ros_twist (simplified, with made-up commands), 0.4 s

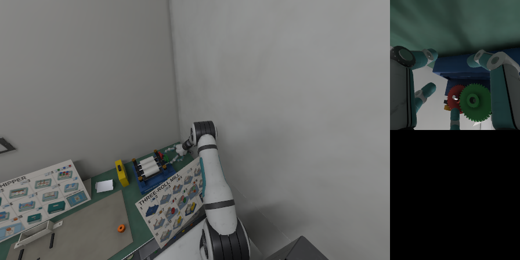R 727 -122 88, 45 50 -74, -27 87 42, 124, tips 0 -55 147, 42 -13 147, 46 64 147, -45 62 147, -40 -13 147. Base. Camera 16 137 906, 67 -44 -60, -55 -83 0

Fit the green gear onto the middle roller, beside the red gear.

twist: {linear: {x: -0.005, y: 0.009, z: 0.006}, angular: {x: 0.01, y: 0.12, z: 0.00}}
gripper: {position: 0.115}
thumb: {thumb_x: 0.000, thumb_y: 0.022, thumb_z: -0.001}
index: {index_x: -0.011, index_y: 0.003, index_z: -0.002}
middle: {middle_x: -0.003, middle_y: -0.004, middle_z: 0.000}
ring: {ring_x: 0.001, ring_y: -0.004, ring_z: 0.000}
little: {little_x: 0.008, little_y: 0.003, little_z: -0.001}
cmd_vel: {linear: {x: 0.000, y: 0.000}, angular: {z: 0.000}}
